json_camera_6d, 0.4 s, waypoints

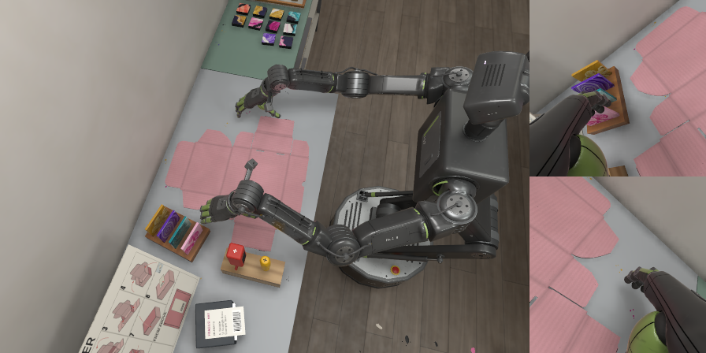R -23 -225 1326, 19 46 87, -96 -9 25, 96, tips 15 -30 112, 21 122 114, 4 123 115, -13 124 111, -29 119 90. L -102 114 1070, 19 45 87, 96 8 -25, 96, tips 15 30 112, 21 -122 114, 4 -122 116, -13 -124 110, -29 -117 92. Base. Camera 2025, -1 -43 -90
{"right": {"position": [-0.023, -0.225, 1.326], "rotation": [-0.191, 0.885, -0.424, -0.964, -0.087, 0.252], "gripper": 0.096, "thumb": [0.015, -0.030, 0.112], "index": [0.021, 0.122, 0.114], "middle": [0.004, 0.123, 0.115], "ring": [-0.013, 0.124, 0.111], "little": [-0.029, 0.119, 0.090]}, "left": {"position": [-0.102, 0.114, 1.070], "rotation": [0.186, -0.889, 0.419, 0.964, 0.083, -0.253], "gripper": 0.096, "thumb": [0.015, 0.030, 0.112], "index": [0.021, -0.122, 0.114], "middle": [0.004, -0.122, 0.116], "ring": [-0.013, -0.124, 0.110], "little": [-0.029, -0.117, 0.092]}, "base": [0.000, 0.000, 0.000]}

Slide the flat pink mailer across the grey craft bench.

{"right": {"position": [-0.024, -0.223, 1.332], "rotation": [-0.191, 0.885, -0.424, -0.964, -0.087, 0.252], "gripper": 0.096, "thumb": [0.015, -0.022, 0.118], "index": [0.021, 0.109, 0.122], "middle": [0.004, 0.111, 0.123], "ring": [-0.013, 0.110, 0.120], "little": [-0.028, 0.107, 0.100]}, "left": {"position": [-0.102, 0.124, 1.094], "rotation": [0.187, -0.888, 0.419, 0.964, 0.083, -0.253], "gripper": 0.096, "thumb": [0.015, 0.022, 0.118], "index": [0.021, -0.109, 0.123], "middle": [0.004, -0.109, 0.124], "ring": [-0.013, -0.111, 0.120], "little": [-0.028, -0.107, 0.101]}, "base": [0.000, 0.000, 0.000]}
